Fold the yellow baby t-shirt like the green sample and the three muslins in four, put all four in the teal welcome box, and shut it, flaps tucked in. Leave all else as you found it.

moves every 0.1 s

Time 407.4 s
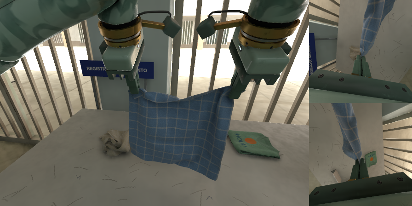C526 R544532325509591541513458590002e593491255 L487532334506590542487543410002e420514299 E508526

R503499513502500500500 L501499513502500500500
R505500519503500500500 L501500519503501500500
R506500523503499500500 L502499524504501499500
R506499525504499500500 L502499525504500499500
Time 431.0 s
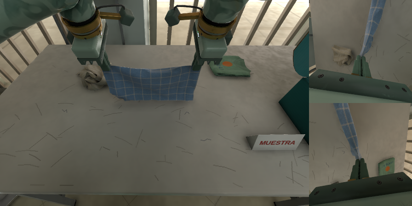C550 R529562338500595531501469595002e591500286 L464562338500595530499530405002e401535295 E500550

R500491518506500500500 L500491519506500500500
R500492520506500500500 L501492520506500500500
R499494519506500500500 L501494520506500500500e508509504
R500497516505500500500 L500496516506500500500
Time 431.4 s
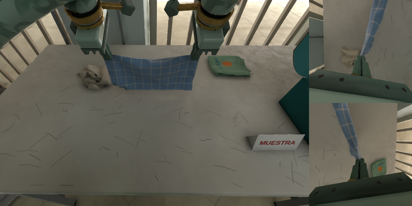C550 R529560345500593538501462593002e590499286 L464560346500593537499537407002e404536296 E500550

R500498511504500500500 L500498511
R500499505 L500499505502500500500
hold
hold
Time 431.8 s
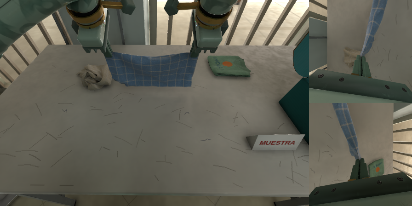C550 R530560348500591541501459591002e589500287 L464559349500592540499540408002e405538297 E500550

hold
hold
hold
hold
